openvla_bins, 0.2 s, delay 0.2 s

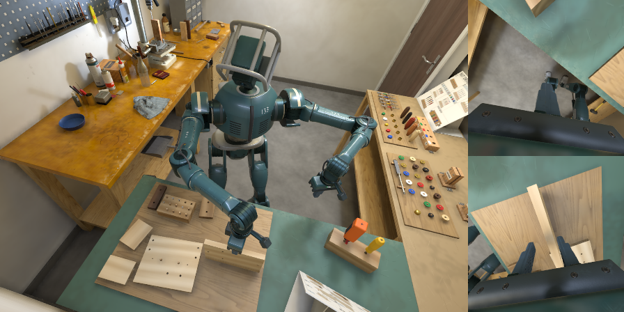R 12 302 788, -7 66 75, -32 69 -64, 44. L 357 166 995, -8 61 79, -98 7 -16, 0. Base. Camera 978, 5 -67 -74

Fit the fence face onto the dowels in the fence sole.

128 129 128 128 128 127 103 128 128 128 128 128 128 0 128 128 128
